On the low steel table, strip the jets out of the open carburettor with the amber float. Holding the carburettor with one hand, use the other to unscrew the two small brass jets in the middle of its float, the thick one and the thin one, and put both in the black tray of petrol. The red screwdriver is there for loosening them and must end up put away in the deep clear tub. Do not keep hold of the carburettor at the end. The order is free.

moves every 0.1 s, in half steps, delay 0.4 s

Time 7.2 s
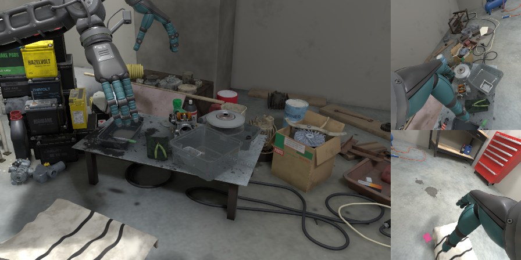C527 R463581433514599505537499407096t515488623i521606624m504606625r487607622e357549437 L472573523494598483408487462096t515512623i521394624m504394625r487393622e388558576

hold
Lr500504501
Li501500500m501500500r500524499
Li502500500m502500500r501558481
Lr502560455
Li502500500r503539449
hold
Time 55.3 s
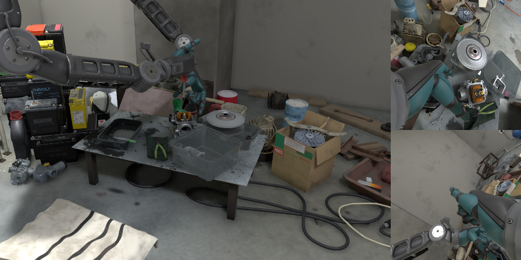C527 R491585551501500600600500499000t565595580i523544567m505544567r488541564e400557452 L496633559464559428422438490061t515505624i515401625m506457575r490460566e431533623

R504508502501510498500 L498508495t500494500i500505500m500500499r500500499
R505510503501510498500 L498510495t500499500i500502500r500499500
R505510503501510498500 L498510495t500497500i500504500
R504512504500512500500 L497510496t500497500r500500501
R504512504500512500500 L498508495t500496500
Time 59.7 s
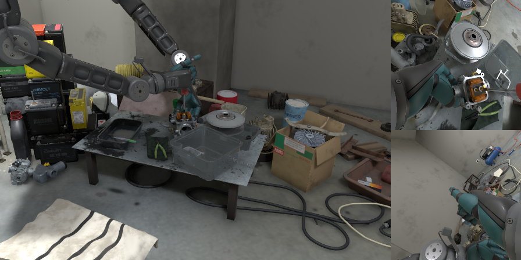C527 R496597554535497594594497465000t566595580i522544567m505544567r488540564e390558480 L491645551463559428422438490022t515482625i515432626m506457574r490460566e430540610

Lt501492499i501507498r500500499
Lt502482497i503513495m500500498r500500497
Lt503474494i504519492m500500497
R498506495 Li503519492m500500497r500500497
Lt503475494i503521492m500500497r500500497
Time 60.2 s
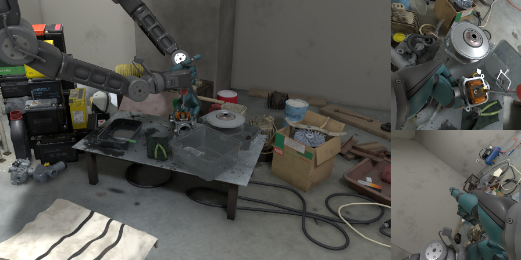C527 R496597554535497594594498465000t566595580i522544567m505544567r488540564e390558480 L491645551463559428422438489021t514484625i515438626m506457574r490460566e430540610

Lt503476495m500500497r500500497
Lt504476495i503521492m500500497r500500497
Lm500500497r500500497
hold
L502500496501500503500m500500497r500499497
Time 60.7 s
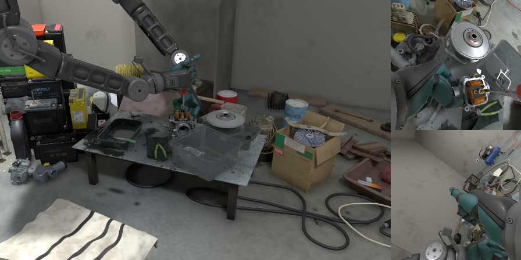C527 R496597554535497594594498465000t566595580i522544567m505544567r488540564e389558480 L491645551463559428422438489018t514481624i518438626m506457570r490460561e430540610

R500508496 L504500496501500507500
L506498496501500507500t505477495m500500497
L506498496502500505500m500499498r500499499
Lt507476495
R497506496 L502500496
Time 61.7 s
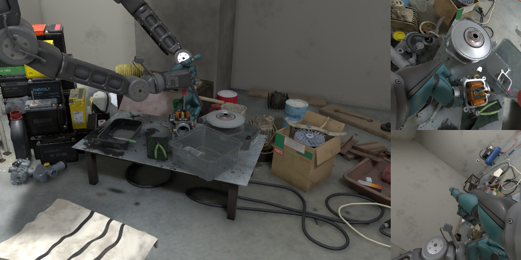C527 R496597554535497594594497465000t566595580i522544567m505544567r488540563e390558480 L492645551460558429425435489019t513481624i517438626m506456563r490458556e432539607

R496496503
R492500503r500501496
R494500504
hold
hold
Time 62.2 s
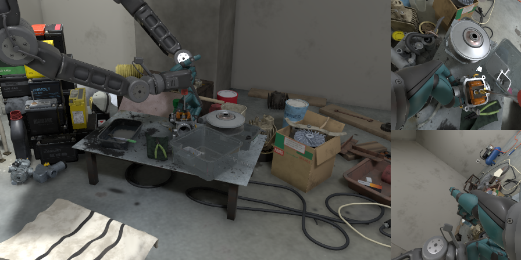C527 R496597554535496594594497465000t566595580i522544567m505544567r488540563e389558480 L492645551460558429425435489019t514481624i517438626m506455562r490457555e432539607

hold
R502494501 Lt509476494
R501490503
R501492503
hold
hold
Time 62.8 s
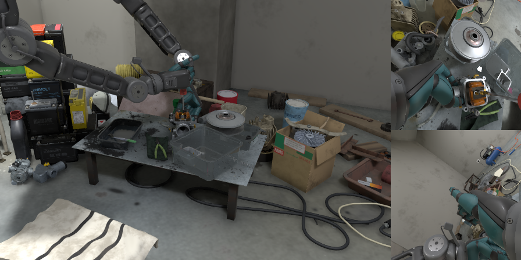C527 R495597554534496594594496465000t566595580i522543567m505544567r488540563e389558480 L492645551460558429425435489019t513481624i517438626m506455562r490457555e432539607

hold
hold
hold
R504500497
Lt503476494
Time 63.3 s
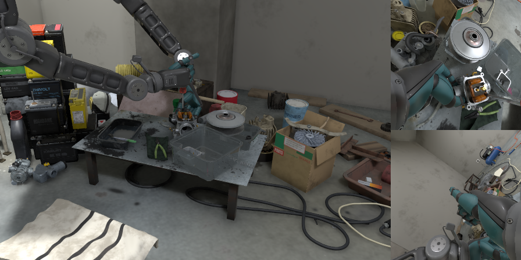C527 R495596554535495594594497465000t566595580i522543567m505544567r488540563e388558480 L492645550460558429425435489020t518481625i517438626m506455562r490457555e432539607

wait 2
Lt503482496i502516494
Lt501494499i500506498
Lt501501500i500499500
Lt501503500i500497500
Lt501504500i500495500
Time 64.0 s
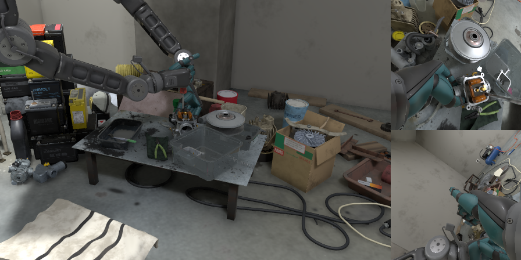C527 R495596554535495594594497465000t566595580i522543567m505544567r488540563e388558480 L492645551461558429425435489019t517481625i517438626m506455562r490457555e432539607

Lt500509500i500483500m500501505r500502505
Lt499509500i499486500m500502507r500501505
Li499491500m500501508r500501505
Lt499502499m500501507r500501506
Lt498500500m500500505
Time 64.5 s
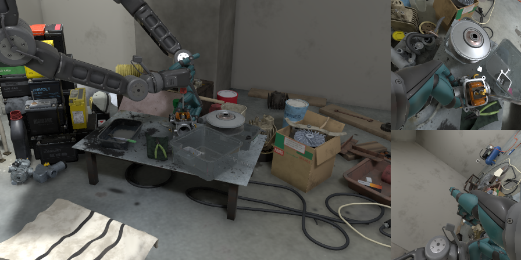C527 R495596554535495594594497465000t566595580i522543567m505544567r488540563e388558480 L492645551461558429425435489026t517485625i517434626m506455562r490457555e432539607

Lt498499500r500501504
Lt499497500
Lt500497500r500500501
Lt500495500
Lt500495500
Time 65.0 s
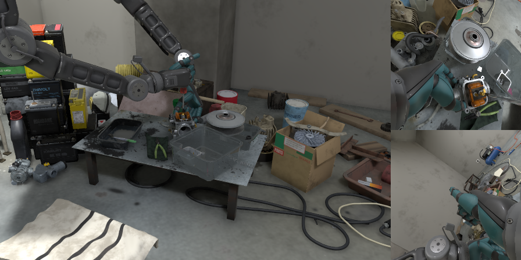C527 R495596554535495594594497465000t566595580i522543567m505544567r488540563e388558480 L492645550461558429425435489037t515491624i516422626m506457573r490460564e432539607

hold
hold
L497500501499500497500
L495498502498500495500
L493498501496500494500t500499500
L495500502498498495500
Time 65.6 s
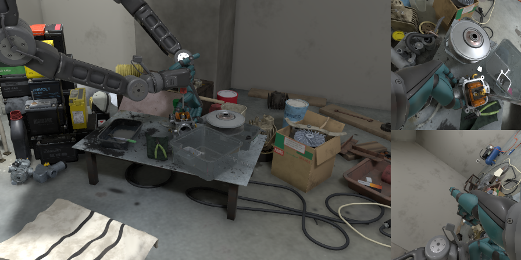C527 R495596554535495594594497465000t566595580i522543567m505544567r488540563e388558480 L492645550461558429425435489031t515485624i516422626m506456574r490460566e432539607

hold
hold
hold
L500500500
Lt500496500i499504500
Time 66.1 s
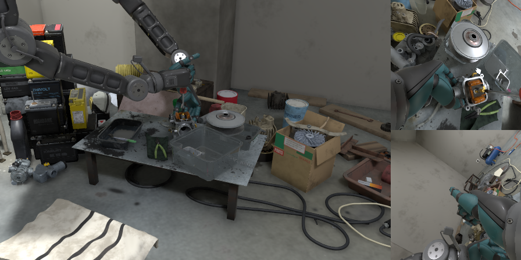C527 R495596554535495594594497465000t566595580i522543567m505544567r488540563e388558480 L491645551464558428422438489030t515484624i516422626m506456574r490460566e430540610

L497500501500496500500t501495499i500506499
L496500500500494500500t500497500i499503500
L494500499500492500500t501493499i501507499m500500499r500500499
L496498500500492500500t501487498i502513498m500500497r500500497
Lt500501500i500499500m500500501r500500501
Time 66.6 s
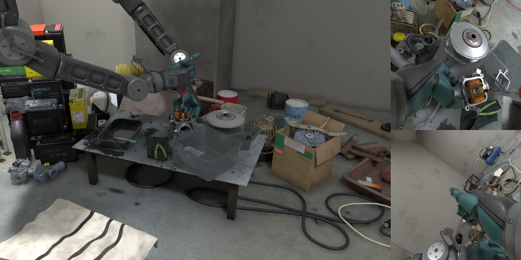C527 R495596554535495594594497465000t566595580i522543567m505544567r488540563e388558480 L491645550464558427422438488026t515482624i515425626m506456574r490460566e430540611

hold
Lt499505501i498493501m500500502r500500502
Lt499502501i499497500
hold
R500506500 Li500501500
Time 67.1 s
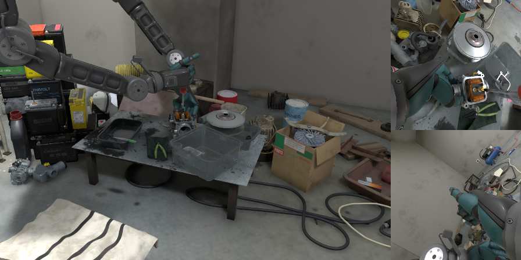C527 R495596554535495594594497465000t566595580i522543567m505544567r488540563e388558480 L490645550468558425423438485022t515479624i516428625m506457574r490460566e429539614

R500510500
R500508500
R500508500
R498510499 Lt500500499
L498500499
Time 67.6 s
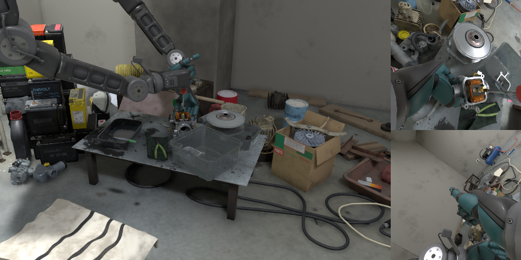C527 R495597554535495594594497465000t566595580i522543567m505544567r488540563e389558480 L490645551468558425423438485024t515480625i515425626m506457574r490460566e429539614

hold
R496510496
hold
R497510496
hold
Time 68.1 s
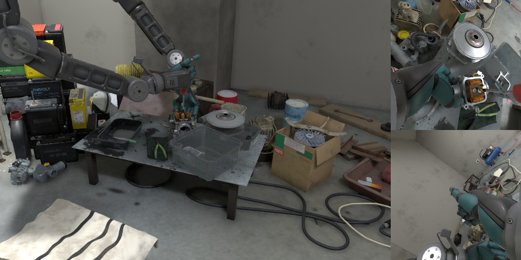C527 R496597554535496594594497465000t566595580i522543567m505544567r489540563e389558481 L490645550468558425423438485024t515480624i515425626m506457574r490460566e429539614

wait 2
Lt500496501i500506500
hold
Lt500496500i500507499
Lt500501500i500507500
Li500506500
Lt501494499i501505499
Lt501486497i501509497m500500497r500500497
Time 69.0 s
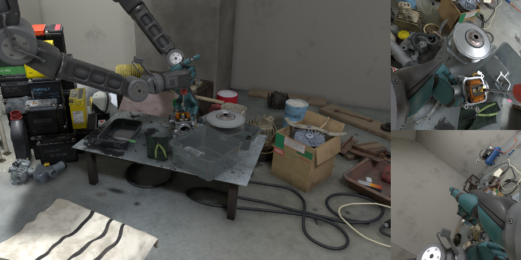C527 R496597554535497594594497465000t566595580i522544567m505544567r489540563e389558481 L490644551468558425423438485020t515479625i515430626m506457574r490460566e429539614

hold
Lt501488498m500500497r500500497
Lt501488498i502510498m500500497r500500497
Li502511497m500500497
Lm500500497r500500497
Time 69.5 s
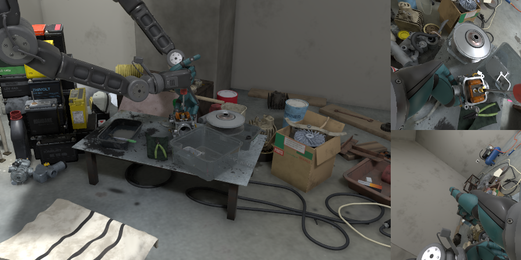C527 R496597554535497594594497465000t566595580i522544567m505544567r489540563e389558481 L490645550468558425423438485017t515477624i515433625m506456572r490460564e429539614

Lm500500497r500500497
R493510496503494499500 Lt501487497i501511497m500500497
R489512499502484501500 Lm500500497r500499497
R488512496502478501500 Lt501486497i501512497m500500497
R484512496503476499500
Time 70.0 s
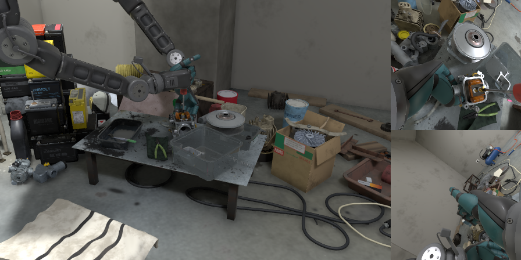C527 R496597554535497594594497465000t566595580i522544567m505544567r489540563e389558481 L490645550468558425423438485017t515477624i515433625m507456568r490460560e429539614

R483512494504476500500 Lt502486497m500499498r500499499
R484512496504474502500 Lt502484496i502514496
R485512495504474502500 Lm500499499r500499499
R485512495504476502500 Lr500499499
R485512495504480502500
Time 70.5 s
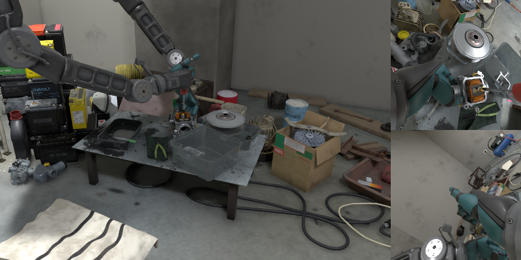C527 R493597555519497598598496481000t566595580i522543567m505544567r489540563e394558471 L490644550468558425423438485017t514477624i515433625m507456564r490458557e429539614

hold
hold
hold
R496512496503502504500
R497510496503508504500
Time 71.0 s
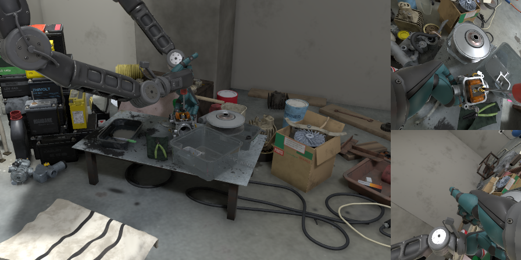C527 R490597555501497600600496499000t566595580i522544567m505544567r489540563e402558464 L490644550468558425423438485018t514477624i515433625m507455563r490457555e429539614

R497506496504514502500
R497506496504516502500
R496506496504512502500i500501496
R496506498
hold
hold
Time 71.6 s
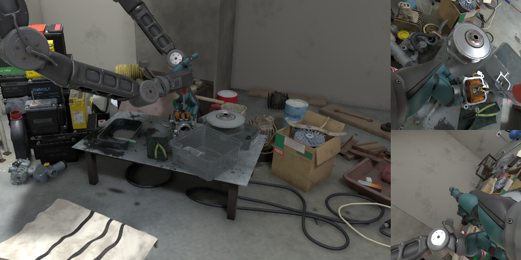C527 R491597555507497600600496492000t566595580i522543567m505544567r489540563e397558467 L490644550468558425423438485018t514477624i515433625m507455563r490457555e429539614

hold
R492508498502496501500
R489510499502490501500
R492512498501486503500
R491510496503484504500
R489512495503484504500
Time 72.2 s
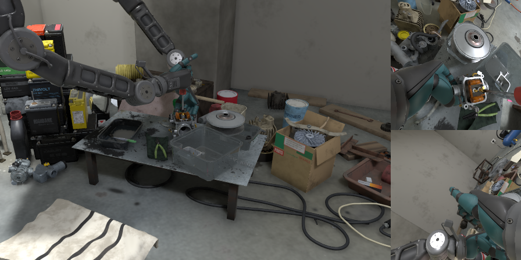C527 R491597554511496599599497489000t566595580i522543567m505544567r489540563e396558467 L490644550468558425423438485017t514477624i515433625m507455563r490457555e429539614

R487512496502484501500
R488512496502488501500
hold
hold
hold
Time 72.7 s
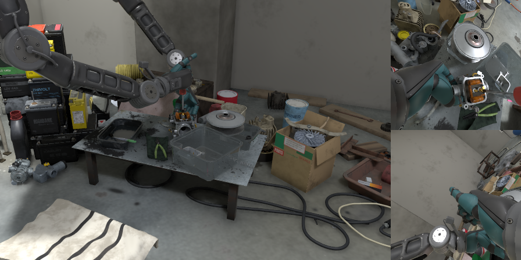C527 R489597555498497600600497502000t566595580i522543567m505544567r489540563e402557462 L490644550468558425423438485017t514477624i515433625m507455563r490457555e429539614

R497510496503504504500
R501508498503512504500
R503504499504520502500
R507504499504524502500
R509504500504524502500
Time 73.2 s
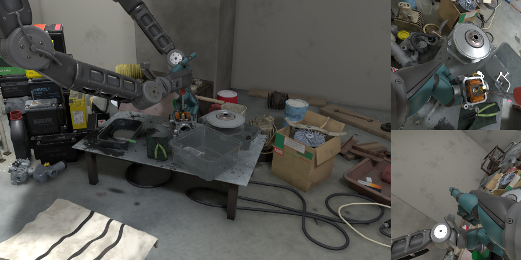C527 R488597554495498600600496505000t566595580i522543567m505544567r489540563e403557462 L490644550468558425423438485018t514477624i515433625m507455563r490457555e429539614

R510504498504524502500
R510504498504524502500
R511504501502524501500
R512504499502524501500
R512504499502524501500
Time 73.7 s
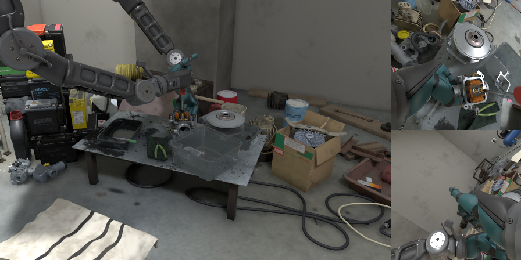C527 R491597554515497599599497485000t566595580i522543567m505544567r489540563e394559470 L490644550468558425423438485018t514477624i515433625m507455563r490457555e429539614

R509504500502520501500
hold
hold
R499504497
Lt504484497
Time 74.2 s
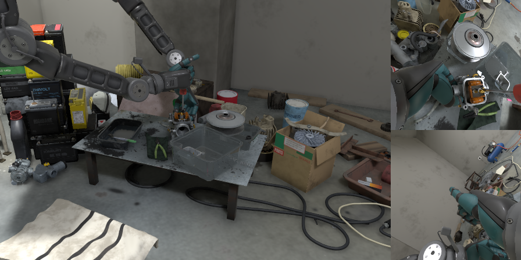C527 R495597554534497594594497466000t566595580i522543567m505544567r489540563e388557482 L490644550468558425423438485018t514477624i515433625m507455563r490457555e429539614

hold
hold
R497504496
R496504496
R494504495
R493504496
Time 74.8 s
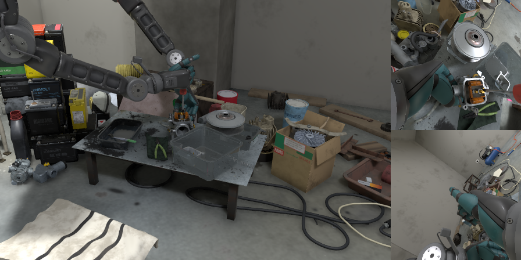C527 R495597554535496593593497465000t566595580i522543567m505544567r489540563e388557483 L490644551468558425423438485018t514477624i515434625m507455563r490457555e429539614

Ri500501496
hold
hold
R497506496
R496508498
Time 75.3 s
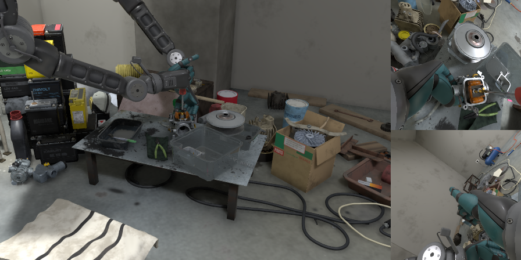C527 R495597554535496593593497465000t566595580i522543567m505544567r489540563e387557482 L490644551468558426423438485018t514477624i515433625m507455563r490457555e429539614

R496512500
R496512500
R494514499m500502495
hold
hold
R496512496
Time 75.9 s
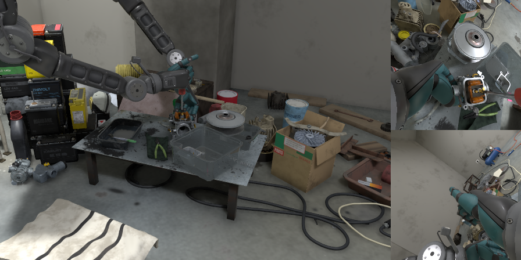C527 R495597555535497593593497465000t566595580i522543567m505544567r489540563e387557483 L490644551468558426423438485018t514477624i515434625m507455563r490457555e429539614

hold
hold
hold
hold
hold
Lt505484497
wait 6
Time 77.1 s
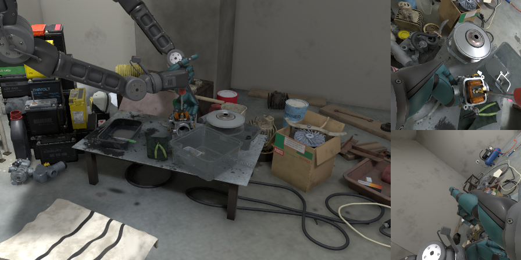C527 R494597555536498593593497464000t566595580i522543567m505544567r489540563e386557483 L490645551468558426423438485018t514477624i515434625m507455563r490457555e429539614

hold
Ri501501495
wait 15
R492512494504496500500
R488512496504490500500
R488514496504486502500
R488514496504484502500
R488514496505484503500
R488514496505486503500 Li502512497
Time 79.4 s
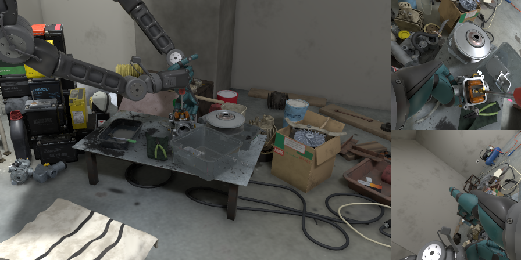C527 R494597555534497594594496466000t566595580i523543567m505544567r489540563e387558481 L490645551468558426423438485018t514477625i515434625m507455563r490457555e429539614

R488514496505490503500
hold
hold
hold
hold
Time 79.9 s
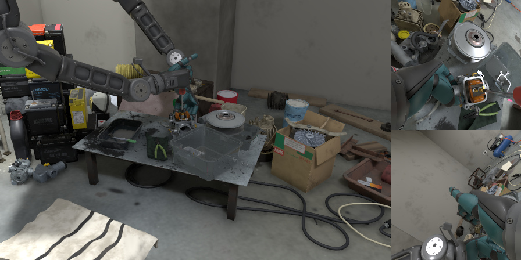C527 R492598555522498598598496478000t566595580i523543567m505544567r489540563e391558475 L490645551468558426423438485018t515478625i515434625m507455563r490457555e429539614

hold
hold
hold
Lt503483496
hold
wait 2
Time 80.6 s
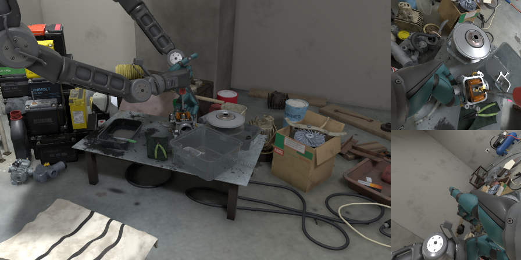C527 R492598556520498598598495480000t566595580i523543567m505544567r489540563e391558474 L490644551468559426423438485018t516477625i515434625m507455563r490457555e429539614

hold
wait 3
Lt502484496
hold
hold
hold
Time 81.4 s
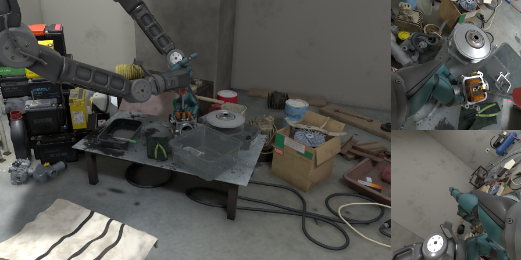C527 R492598556520498598598495480000t566595580i523543566m505544567r489540563e391558474 L491644551468559426423438485018t516477625i515433625m507455563r490457555e429539614

hold
hold
Rm500502495
hold
hold
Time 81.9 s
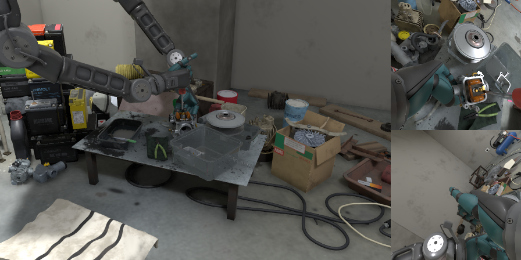C527 R492598556520498598598496480000t566595580i523543566m505544567r489540563e391558474 L490644551468559426423438485018t515477624i515433625m507455563r490457555e429539614

hold
hold
hold
hold
hold
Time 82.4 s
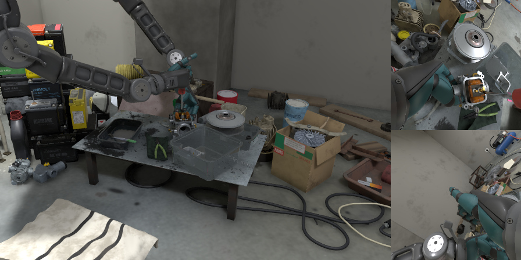C527 R492598556521498598598496479000t566595580i523543566m505543566r489540563e391558474 L490644551468558426423438485018t515477624i515433625m507455563r490457555e429539614

hold
hold
hold
hold
hold
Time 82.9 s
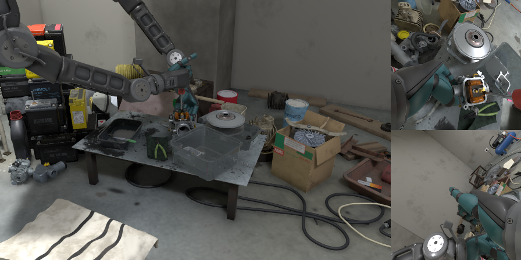C527 R492598556521498598598496479000t566595580i523543566m505543566r489540563e391558474 L490644551468558425423438485018t514477624i515433625m507455563r490457555e429539614

Rm500502495
hold
hold
hold
hold
hold
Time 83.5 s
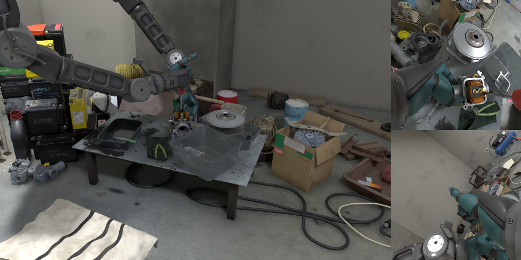C527 R492598556521498598598497479000t566595580i523543566m505543566r489540563e391558474 L490644551468558425423438485018t514477624i515433625m507455563r490457555e429539614

hold
hold
hold
R495512493
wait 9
Lt505484496
hold
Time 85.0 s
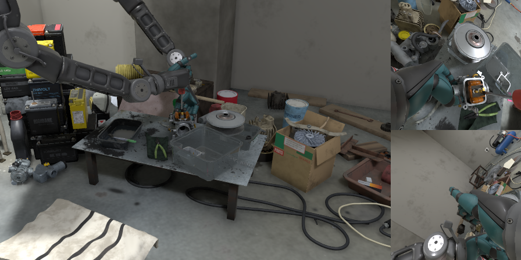C527 R492597556520497598598496479000t566595580i523543566m505543566r489540563e391558474 L490644551468558426423438485017t514477624i515433625m507455563r490457555e429539614

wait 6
Lt504487497i501511497
Lt502495499i501504499
Lt500501500i500499500
Lt500503500i500497500
Lt500504500i500495500
Lt501505500i500493500m500501505r500502504
Lt502504500i500495500m500502507r500503506
Lt503503500m500501509r500503507
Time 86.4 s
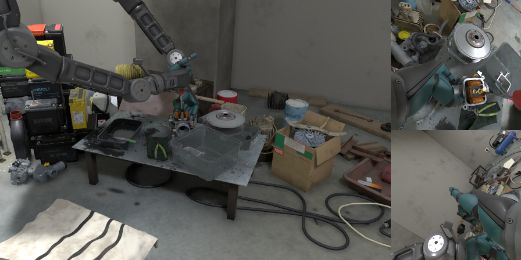C527 R492597556521497598598496479000t566595580i523543566m505543566r489540563e391558474 L490644551468558425423438485020t514479624i515432625m507455563r490457555e429539614

Lr500501506
Lt504502501m500499504r500500505
Lt504501501
Lt505501501m500500502
Lt505500500
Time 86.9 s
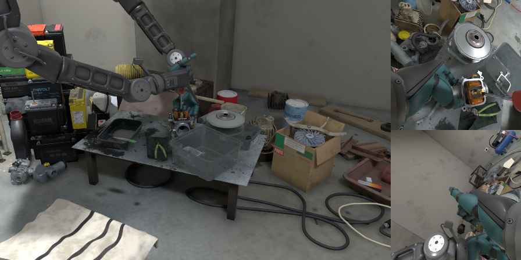C527 R491597556521497598598497479000t566595580i523543566m505543566r489540563e391558474 L490645551468558426423438485027t513483624i515425625m507457572r490460563e429539614

hold
Lt504499500
R499500497500500500500 Lt504499500
R498500495502500501500
R496502494506500501500
R502500496504508500500m500502495e498498508
R507498499503518499500e488498519 Lt502499500
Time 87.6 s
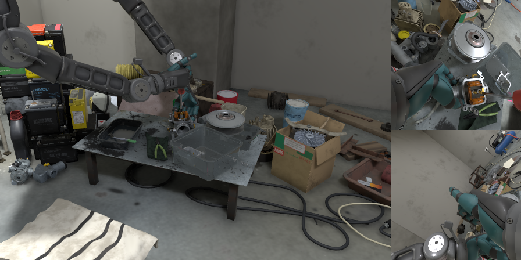C527 R491597556521498598598497479000t566595580i523543566m505543566r489540563e391559474 L490645551468558426423438485027t515483624i515425625m507457574r490460566e429539614

R510498498503524499500
R513498497502524501500
R506498501500514500500 Lt501499500
R504500500500506500500
Lt499499500
